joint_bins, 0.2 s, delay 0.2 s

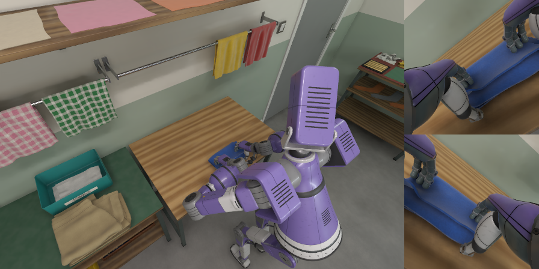R joints 62 44 -79 134 2 -86 79, 388 -80 30, 11 1 -99, 99 7 11, 61, tips 15 9 125, 21 85 126, 4 85 125, -13 85 122. L joints 62 40 -81 135 -1 -93 82, 377 67 31, 11 0 -99, -99 2 -11, 62, tips 15 -8 124, 21 -85 125, 4 -85 125, -13 -86 121. Torso joints 435. Base. Camera -60 556 1052, 53 -39 -75, -57 -82 2

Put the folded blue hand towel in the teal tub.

128 128 128 128 127 128 128 165 128 128 128 128 129 128 128 128 128 128 128 128 128 128 128 128 128 128 128 165 128 128 128 128 128 128 128 128 128 128 128 128 128 128 128 128
